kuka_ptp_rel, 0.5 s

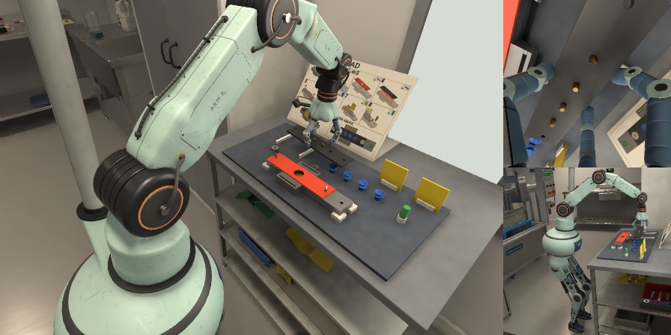R joints -8 39 78 2 56 7, 572 98 89, -1 5 -100, 100 0 -1, 67, tips 0 -49 146, 32 19 146, -32 19 146. Torso joints 282. Base. Camera -92 -391 597, 48 62 -62, 78 -62 -2

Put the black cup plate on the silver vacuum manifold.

PTP_REL {A1 -0.24, A2 -12.72, A3 24.98, A4 -4.80, A5 -11.78, A6 3.07}
GRIP(51.2)
